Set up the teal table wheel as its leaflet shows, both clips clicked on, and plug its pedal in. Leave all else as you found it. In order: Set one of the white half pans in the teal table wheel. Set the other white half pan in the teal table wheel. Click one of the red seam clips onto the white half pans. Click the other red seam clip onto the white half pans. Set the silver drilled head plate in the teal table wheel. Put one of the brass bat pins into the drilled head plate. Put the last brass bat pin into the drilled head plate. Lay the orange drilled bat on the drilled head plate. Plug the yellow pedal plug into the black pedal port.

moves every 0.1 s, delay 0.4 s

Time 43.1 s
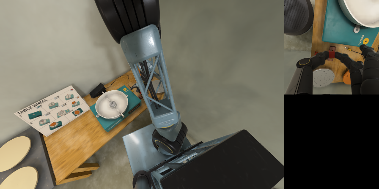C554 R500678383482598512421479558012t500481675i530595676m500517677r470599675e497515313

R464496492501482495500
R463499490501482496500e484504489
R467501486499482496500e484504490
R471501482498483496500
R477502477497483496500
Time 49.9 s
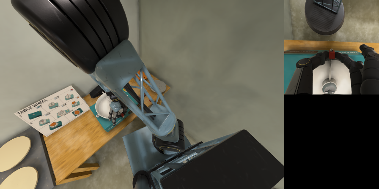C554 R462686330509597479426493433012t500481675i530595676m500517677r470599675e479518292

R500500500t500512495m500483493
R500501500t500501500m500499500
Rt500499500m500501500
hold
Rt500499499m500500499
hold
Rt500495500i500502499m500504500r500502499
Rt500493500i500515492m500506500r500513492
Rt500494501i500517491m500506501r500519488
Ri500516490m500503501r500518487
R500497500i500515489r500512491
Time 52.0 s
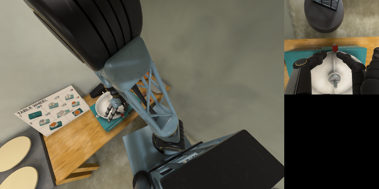C554 R462679337505598483420494440030t500473675i530625657m500526678r470624657e486514291

R506494540509515504500
R509495540509516503500
R512496539508516503500
R516498536507516504500
R521499533506517504500
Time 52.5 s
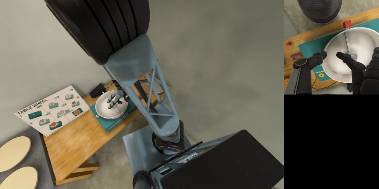C554 R465675358496600498407495465030t500473675i530625657m500526678r470624657e488513294

R527503528504517503500e501503515
R531508524502517503500e500504519
R534513518500517503500e501506523
R537517513499518502500e501507526
R537522507498518501500e500509529
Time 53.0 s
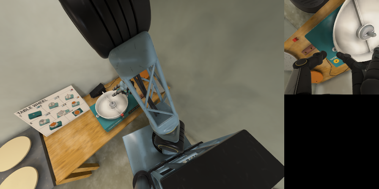C554 R472673379491599513400492495030t500473675i530625657m500526678r470624657e489514299

R538526503497518501500e499511532
R538528501496517501500
R539528500496517500500
R539529500496518500500
R538528500496518501500
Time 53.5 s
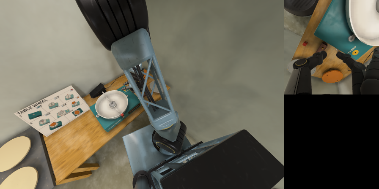C554 R491681388492598515405488527030t500473675i530625657m500526678r470624657e489518313

R536527500496517501500e505519537
R534525500496515500500e503520534
R528521500497513500500e504518529
R522517500498510501500e505514523
R515511500499507500500e504510516
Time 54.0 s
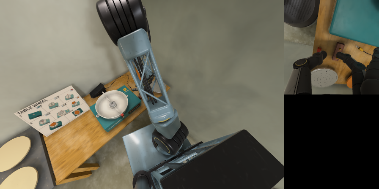C554 R512697388494599510419489558030t500473675i530625657m500526678r470624657e491526333

R509506500499504500500e502505509
R504502500
R502501500
hold
R500500500
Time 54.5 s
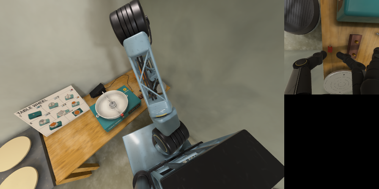C554 R525707388495600506434492575030t500473675i530625657m500525678r470624657e493535347

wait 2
R500502500501501500500
R500504500502501501500
R500508500503500503500
R500512500504499505500t500501500m500498500
R500515500504500504500m500496499
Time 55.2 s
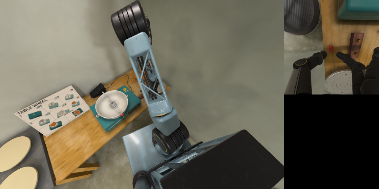C554 R527708388495600506435492576030t500473675i530625657m500525678r470624657e494535349

R500516500504500503500t500506498i500496504m500489496r500495504e506512516
R500514500t500502500i500500499m500498500r500501500e500513514
R501512500t500504499i500499500m500495499r500500501e496512511
R500508500t500509498i500496503m500487496r500495504
R500505499t500500501i500502499m500501501r500501499
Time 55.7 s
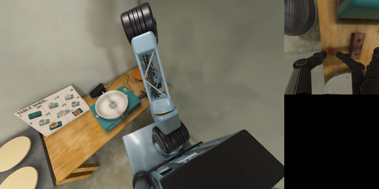C554 R526714389490599512436484576027t500473675i530625657m500523678r470624657e501537355

R500502500m500502501
Rt500506498i500499501m500489496r500504496
Rt500516493i500494505m500474488r500499501
Rt500522491i500492507m500468484r500494505
R500498500i500492506m500471486r500493505
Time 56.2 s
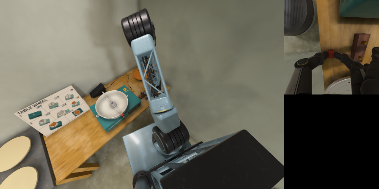C554 R527719389489598514436482575017t500478675i530623658m500518677r470619662e500542360

R500494500t500521491i500492506r500493505
R500486500i500492506r500494504
R500479500i500492505r500493505
R500478500i500493505r500493504
R500480500i500496502r500495503
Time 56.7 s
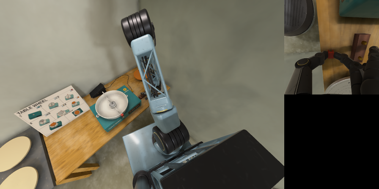C554 R526719388489598513436482575013t500479675i530615665m500515676r470613666e500542360

R501485500i500496502r500499500
R500491500i500499500r500497502
R500496500i500496502r500496502
Ri500495502
hold
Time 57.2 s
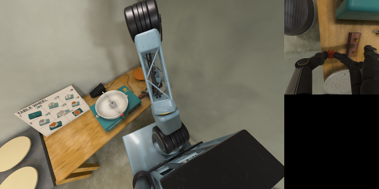C554 R526709389489598514436482575013t500479674i530605672m500515676r470604672e505533351

Ri500495502r500498501
Ri500495502r500497501
hold
R499500500
R496498500500499500500r500497501
R492495501501497500500
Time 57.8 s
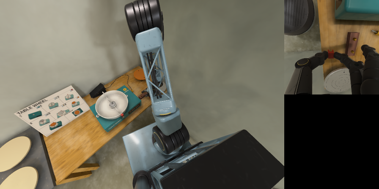C554 R527707389489598513436483575013t500479674i530597675m500515676r470599675e506531349

R484490502502493499500
R476486502502490499500
R467482503503487498500
R462479504504485498500
R458476504504483498500
R457475504504482498500
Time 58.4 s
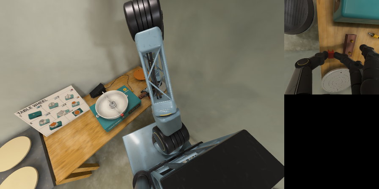C554 R523705389489598514432482571013t500479674i530595676m500515676r470595676e504529346

R457476505504483498500e487489469
R458476505504483499500e487491470
R458476504504483499500e488492471
R458476505505483498500e489493473
R457477505504483498500e489495476
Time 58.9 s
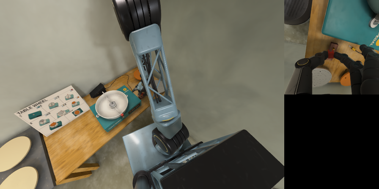C554 R502693391488598517414481548013t500479674i530595676m500515676r470595676e499521331

R456479504503483498500e489497479
R456482502502483498500e487500482
R456486502502482498500e485502487
R454490501500482498500e483505491
R453493500499483497500
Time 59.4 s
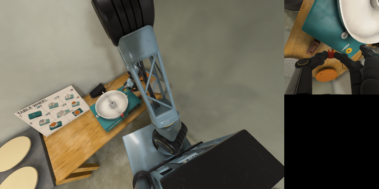C554 R479680394485597520403482517013t500479674i530595676m500515676r470595676e492517315

R453497499499483497500
R452499498498483497500
R453500498497483497500e477514501
R452500497497483497500e476515502
R453500496496483498500e478515504
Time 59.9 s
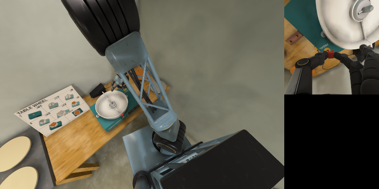C554 R454673394484597516402487484013t500479674i530595676m500515676r470595676e483519308

R454500495496483498500
R457500495496484498500
R461500495495486498500
R469500496495489499500
R476500496497491499500
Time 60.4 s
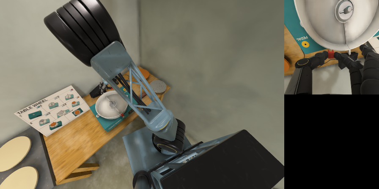C554 R429673393487599506412491454013t500479674i530595676m500515676r470595676e471527309

R484500496498494500500
R491500499499497500500
R497500500499499501500e496503500
Re498501499
hold
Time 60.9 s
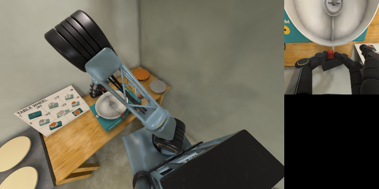C554 R410673389491599496425490434013t500479674i530595676m500515676r470595676e462534312

R500500501500500500500
hold
hold
hold
R501501500
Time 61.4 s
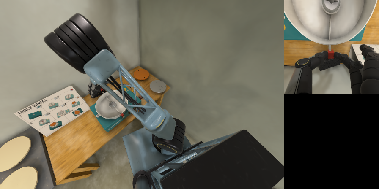C554 R407673389490599494427489432013t500479674i530595676m500515676r470595676e461536313

R501504499
R501508499500499500500
R500510499
R500510499
R501509500
R501508500
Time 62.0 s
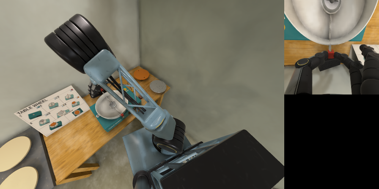C554 R407674389490599494427489432013t500479674i530595676m500515676r470595676e461536313

R500508500
R500508500
R501508500
R501506500
R500505499501500500500
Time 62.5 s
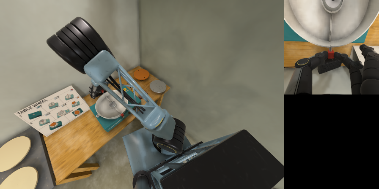C554 R407679389490599494428489432013t500479674i530595676m500515676r470595676e459538315

R501514498
R502523498
R502518499
Re493508502
hold
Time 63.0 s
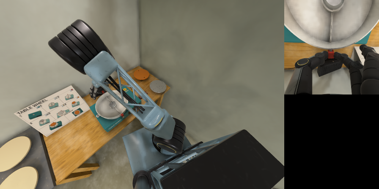C554 R407683389491599494428489432013t500479674i530595676m500515676r470595676e458540316

hold
R501513498
R500511498
R500508499
R500504499
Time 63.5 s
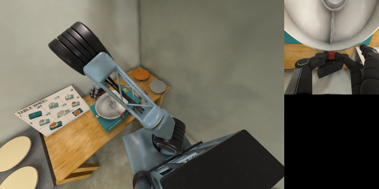C554 R407686389490599495428489432012t500481673i530595676m500516675r470595676e457541317

R499501500
R499497500
R499494500
R499492501
R500493501
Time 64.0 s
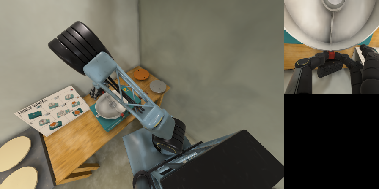C554 R408685389490599495428489432012t500480673i530595676m500516675r470595676e457540317

R500496500
R500498500
hold
hold
hold
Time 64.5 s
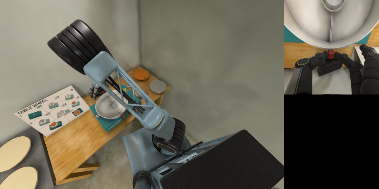C554 R407682389491599495428490432013t500480674i530595676m500515676r470595676e458539316

R500501500
R500503500
R500504500
R500505500
R500505500
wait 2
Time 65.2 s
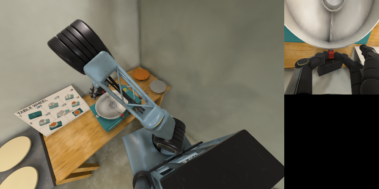C554 R407683389491599495428490432013t500480674i530595676m500515676r470595676e458539316

R501500500
hold
hold
hold
R502512498m500470485
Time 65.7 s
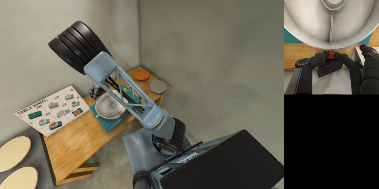C554 R407684389491599495428490432013t500480674i530595676m500515676r470595676e458540317

R503523497e492511505
R503521497
R502520496
hold
hold
R501517496
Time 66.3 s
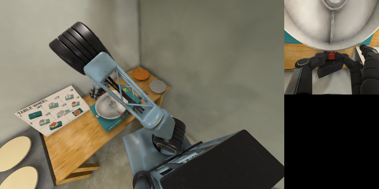C554 R407686389490599496428489432012t500482672i530595676m500517675r470595676e456541318

R501514496
R501510497
R500506497
R500502498
R500498499
R500494500
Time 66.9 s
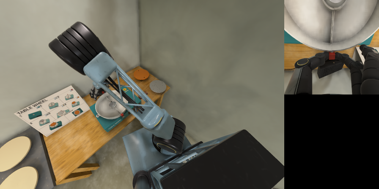C554 R407686389490599496428489432012t500482672i530595676m500517674r470595676e457541317

R499492500
R499492500
R499495501
R500497501
hold
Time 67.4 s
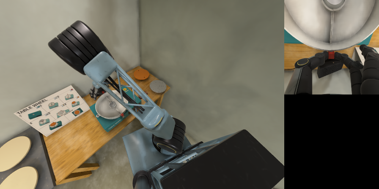C554 R408684389491599495428490432013t500480674i530595676m500515676r470595676e458540316

hold
hold
R500502500
R500503500
R500504500
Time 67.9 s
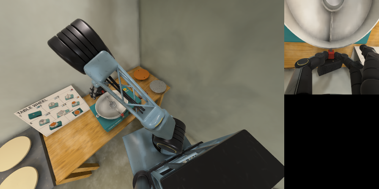C554 R407682389491599495428490432013t500480674i530595676m500515676r470595676e459539316

R500505500
R500505500
hold
R501501500
hold
hold
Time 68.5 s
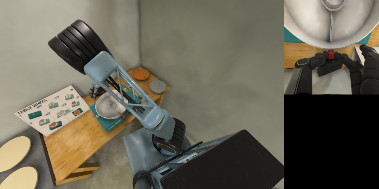C554 R407683389491599495428490432013t500480674i530595676m500515676r470595676e458540316

R500500500
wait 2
Rt500510496m500484494
Rt500501500m500499500
Rt500499500m500501500
hold
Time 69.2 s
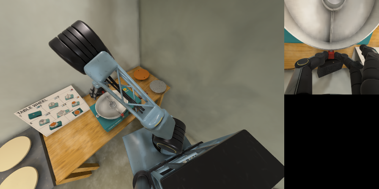C554 R407684389491599495428490432013t500480674i530595676m500515676r470595676e458540317

Rt500499499m500500499
hold
Rt500495500i500502499m500504500r500502499
Rt500492501i500515492m500508501r500515492
Rt500492502i500517491m500509502r500520489
